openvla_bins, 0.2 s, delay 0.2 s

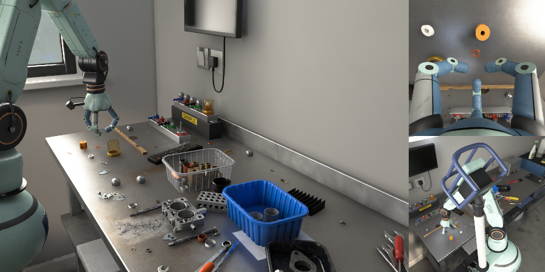R -364 -9 1328, 0 94 35, -2 -35 94, 32, tips 0 -24 132, 21 12 132, -20 12 132. Base. Camera 488, 1 -94 -34

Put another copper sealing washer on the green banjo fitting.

128 131 129 128 128 128 56 128 128 128 128 128 128 128 128 128 128 128 128
